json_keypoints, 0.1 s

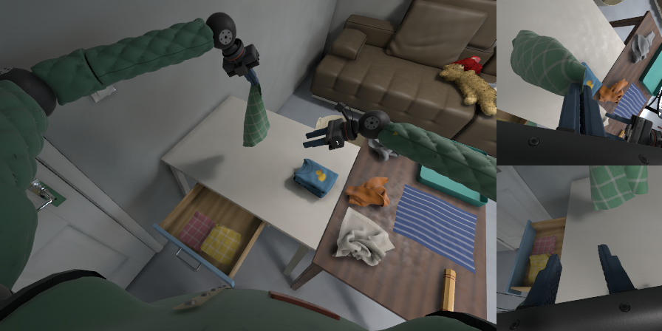R 699 -157 1106, 14 82 -56, 96 -25 -13, 45. L 838 53 1240, 24 -45 -86, -3 -89 46, 2. Base. Head 6 53. Camera 140 5 1688, 59 6 -81, 10 -100 0
{"right": {"points": [682.0, -255.0, 1172.7, 667.2, -148.6, 1109.9, 729.9, -165.2, 1101.2]}, "left": {"points": [809.8, 107.3, 1343.1, 837.8, 43.0, 1245.1, 838.4, 62.8, 1234.8]}, "base": [0.0, 0.0, 0.000], "head": [0.098, 0.929]}

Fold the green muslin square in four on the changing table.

{"right": {"points": [704.3, -267.5, 1152.0, 685.8, -157.0, 1098.1, 749.5, -169.5, 1090.3]}, "left": {"points": [803.2, 103.0, 1344.6, 829.0, 39.6, 1245.3, 832.2, 62.6, 1234.7]}, "base": [-0.2, 0.1, 0.000]}
